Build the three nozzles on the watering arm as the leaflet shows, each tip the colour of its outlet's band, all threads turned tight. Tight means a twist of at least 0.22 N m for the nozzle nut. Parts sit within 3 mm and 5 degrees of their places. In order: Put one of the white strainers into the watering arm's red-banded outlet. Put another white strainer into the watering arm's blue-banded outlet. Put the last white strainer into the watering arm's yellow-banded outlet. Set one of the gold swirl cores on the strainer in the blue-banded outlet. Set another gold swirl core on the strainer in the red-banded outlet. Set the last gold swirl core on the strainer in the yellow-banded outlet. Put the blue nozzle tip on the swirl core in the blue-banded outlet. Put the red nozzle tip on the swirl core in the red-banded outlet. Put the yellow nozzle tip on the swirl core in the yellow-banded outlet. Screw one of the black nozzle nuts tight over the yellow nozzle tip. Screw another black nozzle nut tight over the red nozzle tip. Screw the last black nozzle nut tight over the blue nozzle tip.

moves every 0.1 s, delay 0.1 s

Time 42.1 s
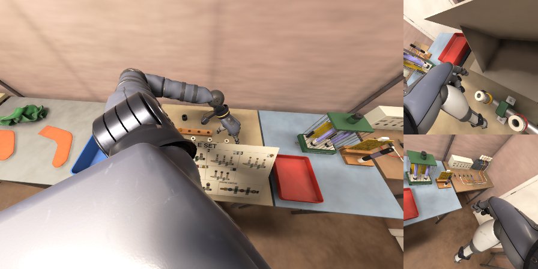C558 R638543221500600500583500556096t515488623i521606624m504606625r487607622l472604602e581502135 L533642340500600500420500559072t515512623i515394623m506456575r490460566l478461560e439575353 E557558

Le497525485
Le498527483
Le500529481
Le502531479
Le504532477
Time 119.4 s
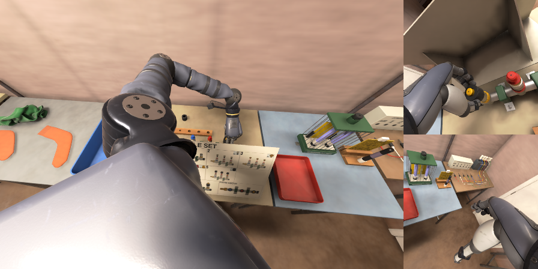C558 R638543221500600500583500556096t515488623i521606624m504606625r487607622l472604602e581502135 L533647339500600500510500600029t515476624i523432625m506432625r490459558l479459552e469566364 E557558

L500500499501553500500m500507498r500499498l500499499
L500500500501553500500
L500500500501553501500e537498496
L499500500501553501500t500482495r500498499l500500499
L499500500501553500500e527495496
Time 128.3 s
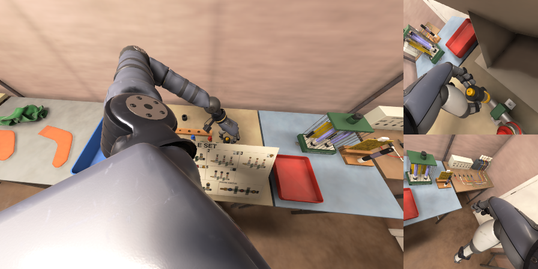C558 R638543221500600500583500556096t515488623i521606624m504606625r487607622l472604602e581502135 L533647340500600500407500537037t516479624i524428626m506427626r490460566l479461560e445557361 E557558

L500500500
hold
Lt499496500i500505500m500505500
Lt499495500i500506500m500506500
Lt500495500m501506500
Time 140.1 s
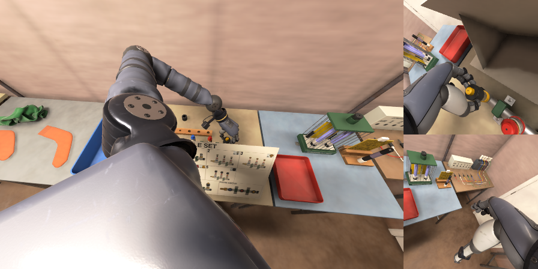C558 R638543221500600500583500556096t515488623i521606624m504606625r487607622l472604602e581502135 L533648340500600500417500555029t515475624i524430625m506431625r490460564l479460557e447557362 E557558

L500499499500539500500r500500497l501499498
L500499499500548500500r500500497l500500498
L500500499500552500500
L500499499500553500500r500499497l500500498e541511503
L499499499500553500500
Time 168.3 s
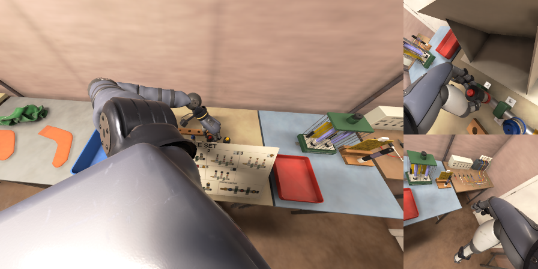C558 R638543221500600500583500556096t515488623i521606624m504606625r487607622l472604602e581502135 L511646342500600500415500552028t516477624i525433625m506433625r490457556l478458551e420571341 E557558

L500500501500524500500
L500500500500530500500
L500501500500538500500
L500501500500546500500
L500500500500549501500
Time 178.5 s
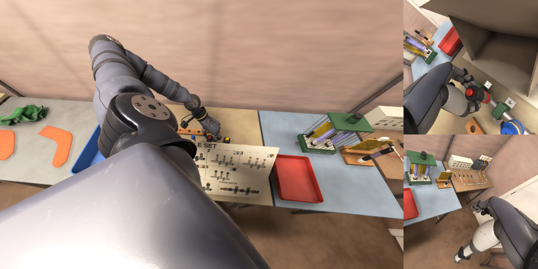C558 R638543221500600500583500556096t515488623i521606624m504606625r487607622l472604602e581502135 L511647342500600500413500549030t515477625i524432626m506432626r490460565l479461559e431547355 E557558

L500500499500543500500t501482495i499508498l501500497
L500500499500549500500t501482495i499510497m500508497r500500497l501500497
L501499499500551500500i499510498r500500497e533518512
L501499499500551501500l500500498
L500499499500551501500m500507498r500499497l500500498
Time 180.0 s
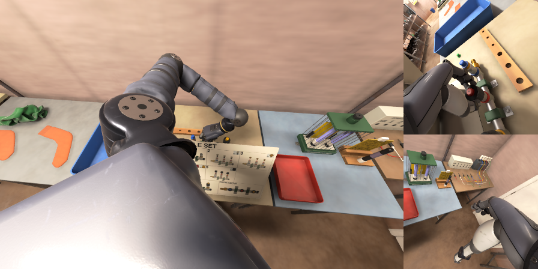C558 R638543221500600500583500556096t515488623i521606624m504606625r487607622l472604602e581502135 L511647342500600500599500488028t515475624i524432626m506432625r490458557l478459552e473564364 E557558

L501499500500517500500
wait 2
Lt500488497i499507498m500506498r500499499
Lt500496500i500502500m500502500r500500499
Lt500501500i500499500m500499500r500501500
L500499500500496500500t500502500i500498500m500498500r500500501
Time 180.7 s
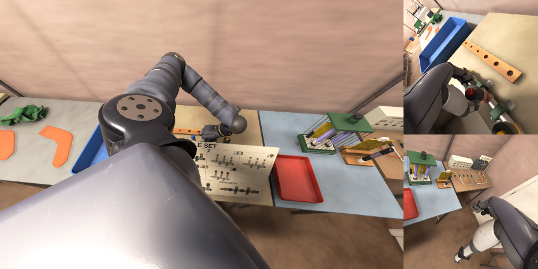C558 R638543221500600500583500556096t515488623i521606624m504606625r487607622l472604602e581502135 L511647342500600500593500464029t514476624i524431626m506432626r490457556l478459551e475564364 E557558

L500499500500478500500t500503500i500497500m500497500
L500500500500460500500t500503500i500497500
L499501500500451500500t500501500
L499500500500449500500i500498500m500499500r500501501l500501501
L499500500500449500500r500502504l500501504e480496500
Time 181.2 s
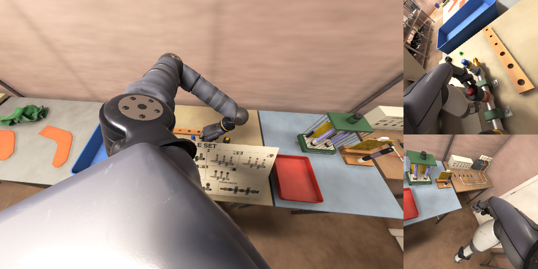C558 R638543221500600500583500556096t515488623i521606624m504606625r487607622l472604602e581502135 L511647342500600500599500513037t514479624i525427626m506428626r490458557l478459551e471564364 E557558

L499500500500449500500i499500499m500499499r500501504l500501503
L500500500500449499500l501502503
L500500500500450499500r500500502l501502503
L499500500500450500500r500500502l501501503
L499500500500450500500t501500500r500500502
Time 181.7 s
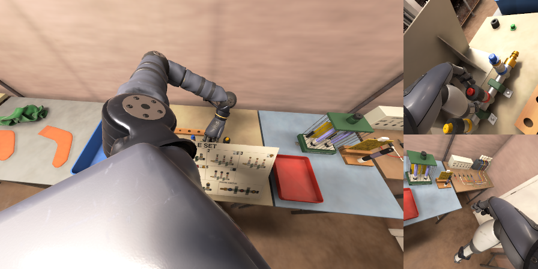C558 R638543221500600500583500556096t515488623i521606624m504606625r487607622l472604602e581502135 L511647342500600500546500589037t514479624i524427625m506427625r490459561l479461556e458562363 E557558

L499500500500449499500r500500502e465483493
L499500499500449499500r500500502l500500501
L500499499500450499500r500500502l500500501
L499500499500451499500
L499500499500454499500r500501501l500499501
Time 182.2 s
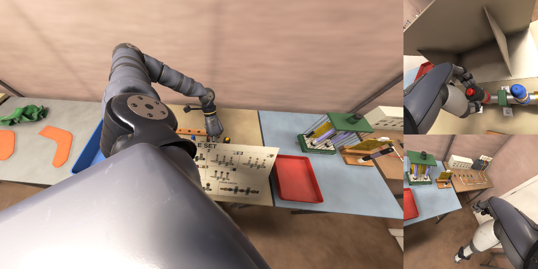C558 R638543221500600500583500556096t515488623i521606624m504606625r487607622l472604602e581502135 L511647342499600500455500589037t515479624i524427625m506427625r490459565l479462559e440554359 E557558

L499500499501457500500
L500500499501468500500
L500499498500485499500
hold
hold
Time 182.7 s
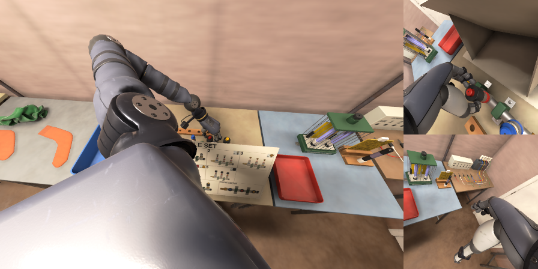C558 R638543221500600500583500556096t515488623i521606624m504606625r487607622l472604602e581502135 L511647342500600500410500544037t515479624i524427625m506427625r490460566l479461560e431547355 E557558

hold
L500501500t500495500i500504500m500504500
hold
L500501500500501500500t499500500i500504500m500504500
L501501500500504500500t500501500i500504500m501504500
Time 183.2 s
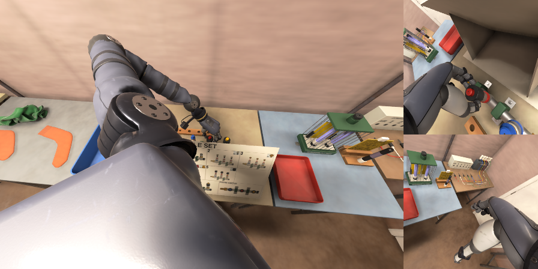C558 R638543221500600500583500556096t515488623i521606624m504606625r487607622l472604602e581502135 L511647342500600500410500544033t515477625i524430625m506430625r490460566l479461560e431547355 E557558

L501501500500518500500t500496499i500501500m500501500
L500500500500533500500t501487497i500502499m500502499r500499498l500500498
L500500500499543500500t501481496i499505499m500505498r500500497
L501499500500549500500t500481495i499507498m500507497l501500497
L501499499500551500500t500483496r500500497e533517512
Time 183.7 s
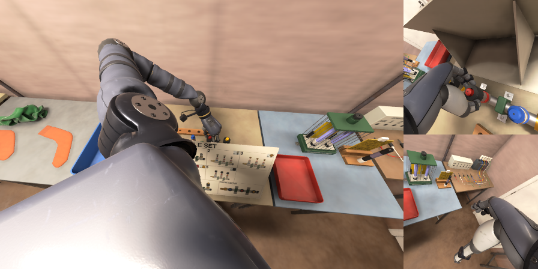C558 R638543221500600500583500556096t515488623i521606624m504606625r487607622l472604602e581502135 L511648342500600500437500577029t516475624i524431625m506431625r490460564l478461558e436552358 E557558

L502500499500551500500i499508498r500500497l501499498
L502499499500551501500l501500498
L501499499500552501500m500507498r500500497l500500498
L501499499500552500500e536512506
L501499499500551500500t499483496r499499497l500500498
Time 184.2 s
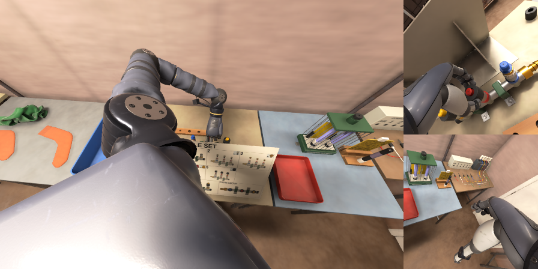C558 R638544221500600500583500556096t515488623i521606624m504606625r487607622l472604602e581502135 L511648342500600500526500597029t517475624i524432625m506432625r491460560l479460555e454561363 E557558

L501499499501551500500
L500499499501552501500t498483496l500499498e530505502
L500500499501552501500
L500500499501551500500r500499499
L500499499501551500500
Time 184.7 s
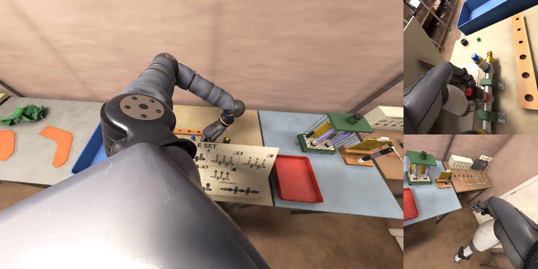C558 R638544221500600500583500556096t515488623i521606624m504606625r487607622l472604602e581502135 L511648342500600500594500535028t516475624i524431625m506431625r490459557l478459552e469564364 E557558

L500499499501552500500r500499499l500499499e514498501
L500500499500539500500
L500499500500518500500
hold
hold
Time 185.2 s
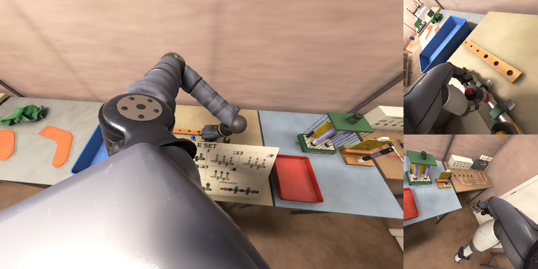C558 R638543221500600500583500556096t515488623i521606624m504606625r487607622l472604602e581502135 L511648342500600499593500463029t516475624i524431625m506431625r490458556l478458551e474564364 E557558

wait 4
Lt499488497i499505499m500506498r500499500
L500498500t500497500i500501500m500502500
L500498500500499500500t500501500i500499500m500499500r500501500
L500499500500495500500t500502500i500498500m500498500r500501500
L500499500501478500500t500503500i500497500m500497500
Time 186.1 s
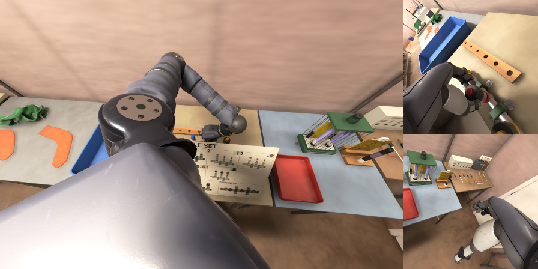C558 R638543221500600500583500556096t515488623i521606624m504606625r487607622l472604602e581502135 L511647342500600500593500464031t516476625i524430625m506430626r490458556l478458551e474564364 E557558

L499499499500460500500
L500500500500451500500t500502500
L500500501500450500500r500501504l500501501
L499500500500450500500l501502505
L499500500500449499500r500501507l500501504e476492500
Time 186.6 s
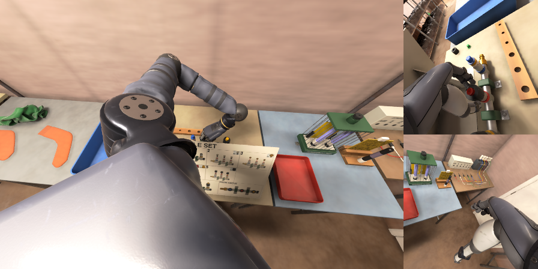C558 R638543221500600500583500556096t515488623i521606624m504606625r487607622l472604602e581502135 L511647342500600500595500532037t515479625i524427625m506427626r490459557l478459551e470565364 E557558

L500500500500449499500l500501503
L500500500500449499500r500500504l501502503
L499500500499450500500r500500502l501501503
L499500500499450500500r500500502
L500500500500450499500
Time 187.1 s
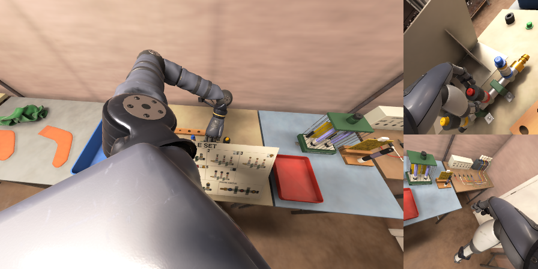C558 R638543221500600500583500556096t515488623i521606624m504606625r487607622l472604602e581502135 L511647342499600500529500596037t515479625i524427625m506427626r490460565l479462557e455561363 E557558

L500500500501449499500l500500501
L499500500500449499500l500500501
L499499499500450499500l500500501
L499500499500454499500
L499500499501458500500
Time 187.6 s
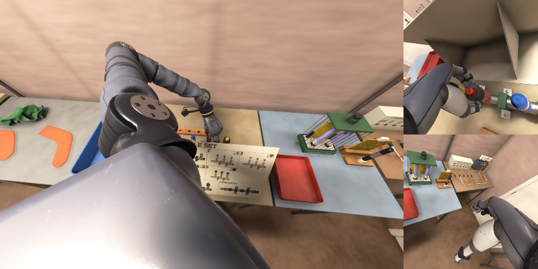C558 R638543221500600500583500556096t515488623i521606624m504606625r487607622l472604602e581502135 L511647342499600500439500579037t515479625i524427625m506427626r490460566l479461559e437552358 E557558

L500500499500469500500
L501499498500485499500
hold
hold
hold
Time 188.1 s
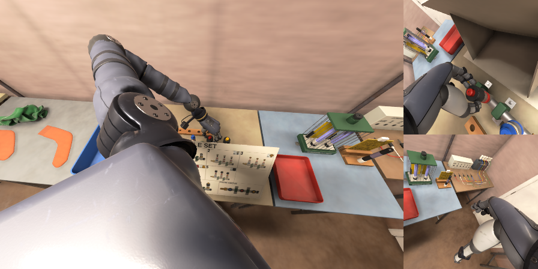C558 R638543221500600500583500556096t515488623i521606624m504606625r487607622l472604602e581502135 L511647342500600500410500544037t515479625i524427625m506427626r490460566l479461559e431547355 E557558

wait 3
L500501499
hold
L500500500
hold
Lt500494500i500504500m500505500
Li500505500m500506500
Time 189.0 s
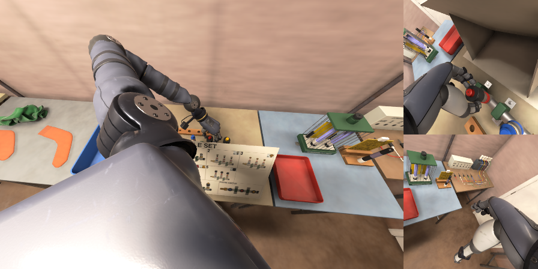C558 R638543221500600500583500556096t515488623i521606624m504606625r487607622l472604602e581502135 L511647342500600500410500545037t515480625i524427625m506427626r490460566l479461559e431547355 E557558

L499500501t500499500i500505500m500506500
Lt500496499i500501500m500501499
L500500501500504500500t500489497i499503499m500504498r500500498l500499499
L500501501500518500500t501482496i499506498m500507497r500500497l501500497
L500500500500534500500t501482495i499508498m500509497r500500497l501499497
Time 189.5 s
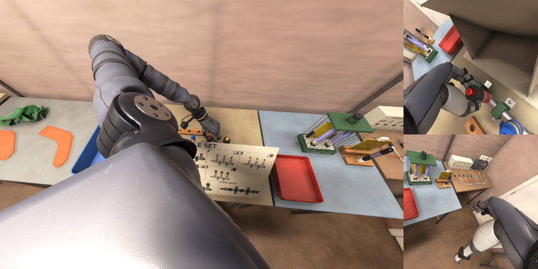C558 R638543221500600500583500556096t515488623i521606624m504606625r487607622l472604602e581502135 L511647342500600500411500547030t516476625i524431625m506431625r490460565l479461559e431548355 E557558

L500500500500543500500i499509498r500500497
L501500500499548500500r500500497l500500498e528516512
L501500499500551500500t500483496r500500497l500500498
L500500499500552500500r500500497l500500498
L500500500500551501500
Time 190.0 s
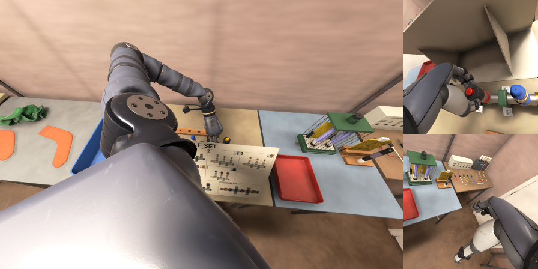C558 R638543221500600500583500556096t515488623i521606624m504606625r487607622l472604602e581502135 L511648342501600500470500595029t516475624i524431625m506432625r490460561l479460555e443555360 E557558

L500500500501551501500i499508498r500499497l500499498
L500500500501551501500
L500500500500551501500e535508505
L500500500500551500500r499499499l500499499
L500500500501551500500
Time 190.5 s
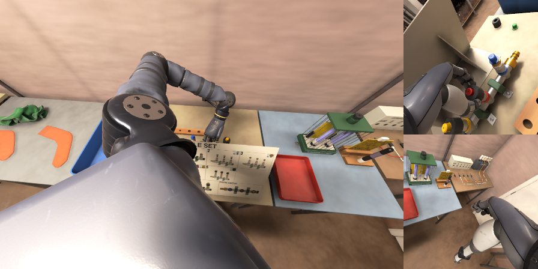C558 R638543221500600500583500556096t515488623i521606624m504606625r487607622l472604602e581502135 L511647342500600500568500574029t516475624i524431625m506432625r490459557l479459552e464563364 E557558

L500500500501551500500
L500500500500551500500t500483495r500498499l500500499
L499500500500550501500e517498501
L500500501500550501500
L500500500500537500500
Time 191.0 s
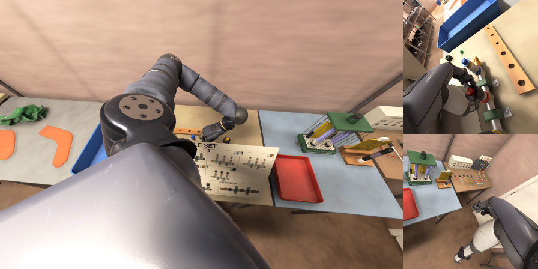C558 R638543221500600500583500556096t515488623i521606624m504606625r487607622l472604602e581502135 L511648342500600500600500497029t515475624i524432625m506432625r490457556l478458551e473564364 E557558

L500499500501517500500
hold
L500500500500500500500
Lt501484496i499507498
Lt500492499i500504500m500504499
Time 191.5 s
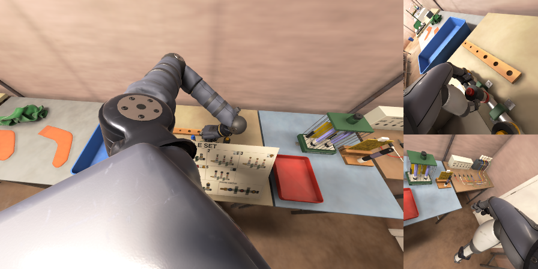C558 R638543221500600500583500556096t515488623i521606624m504606625r487607622l472604602e581502135 L511648342500600500593500463029t515475624i524431625m506432625r490457556l478458551e475564364 E557558

L500499501500499500500t500501500i500499500m500499500
Lt500502500i500498500m500498500
L500500500500499500500t500502500i500497500m500497500
L500500500500486500500t500502500i500497500
L499500500500466500500i500499500
L499500500500453500500m500499500r500501502l500501501
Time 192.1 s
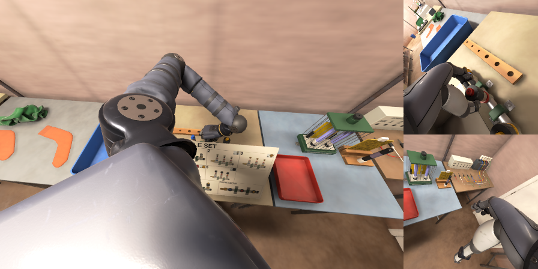C558 R638543221500600500583500556096t515488623i521606624m504606625r487607622l472604602e581502135 L511648342500600500596500472035t515478625i524428625m506428626r490457556l478458551e474564364 E557558

L500500500500450500500r500502506l501502505
L500500500500450499500i500499500r500501504l501501504
L500500500500449499500r500503504l501502504
L500500500499449500500r500502504l500501504e473493499
L499500500499450500500
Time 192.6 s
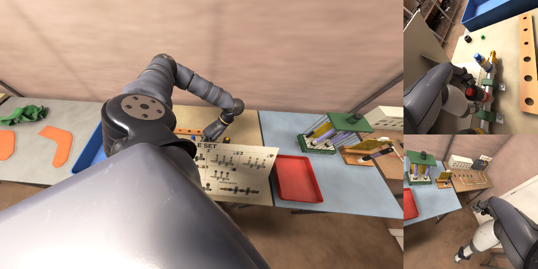C558 R638543221500600500583500556096t515488623i521606624m504606625r487607622l472604602e581502135 L511648342500600501581500559037t514479625i524427625m506427626r490459561l479461555e465564364 E557558

L500499500500450499500l500499503
L499500500500449499500r500500502
L499500500500449500500l501500501
L499500500500450500500r500499501
L499500499500450499500r500499501
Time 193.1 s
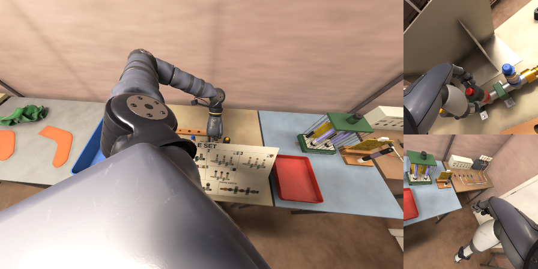C558 R638544221500600500583500556096t515488623i521606624m504606625r487607622l472604602e581502135 L511648342499600500499500600037t514479625i524427625m506427626r490461565l478461560e448559361 E557558

L500500499501450499500
L500500499501453499500
L499500499500458499500
L499500499500463499500
L500500498500477500500
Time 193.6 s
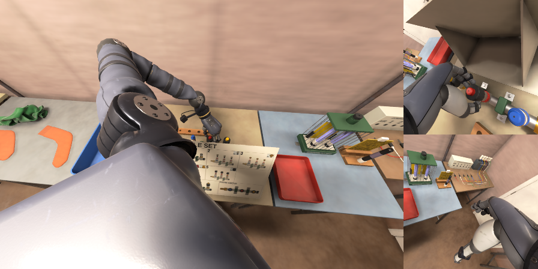C558 R638544221500600500583500556096t515488623i521606624m504606625r487607622l472604602e581502135 L511648342500600500421500562037t514479625i524427625m506427626r490460566l479461560e433550356 E557558

L500500498500492500500
hold
L500500500
Lt501496500i500503500m500504500
Lt501494500i500505500m500506500
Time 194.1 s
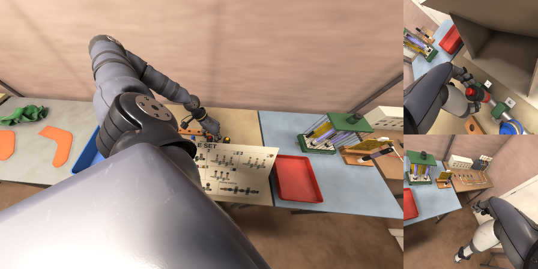C558 R638544221500600500583500556096t515488623i521606624m504606625r487607622l472604602e581502135 L511648342500600500410500544037t514479625i524427625m506427626r490460566l479461560e431548355 E557558

Li500505500m500506500
Lt500498500i500501500m500501500
L501500500500503500500t501492498i499503499m500504498r500500499l500500499
L500501500500517500500t501485496i499505498m500506497r500500497l500500497
L500501500500532500500t501481495i499508498m500508497
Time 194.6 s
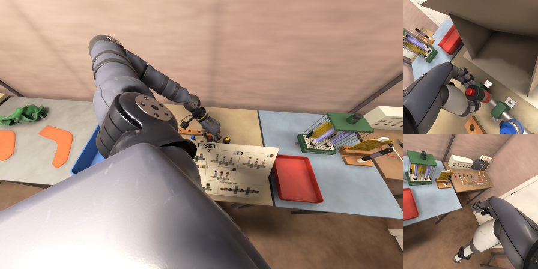C558 R638544221500600500583500556096t515488623i521606624m504606625r487607622l472604602e581502135 L511648342500600500411500546031t515477625i524430625m506431626r490460566l479461559e431548355 E557558

L500500499499542500500m500508497r500500497l501500497
L501500499499548500500i499509498m500509497r500500497l501499497e526518511
L501500499500551500500r500500497
L500499499500551500500r500500497l500500498
L500500499500551500500m500508497r500500497l500500498e537514510
